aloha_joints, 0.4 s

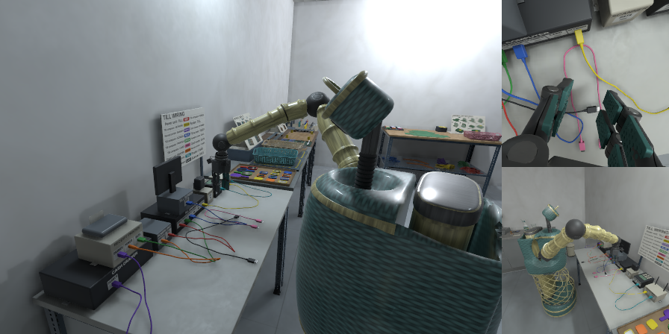R joints 136 31 39 102 -56 -64 56, 753 -184 962, 5 -1 -100, -18 -98 1, 45. Torso joints 521. Base. Camera -106 699 1474, 58 -76 -31, -79 -61 2
[2.375, 0.547, 0.684, 1.784, -0.984, -1.110, 0.979, 0.40, 0.521, 0.000, 0.000, 0.000]

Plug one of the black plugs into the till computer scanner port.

[2.482, 0.471, 0.559, 1.857, -0.905, -1.035, 1.559, 0.40, 0.520, 0.000, 0.000, 0.000]
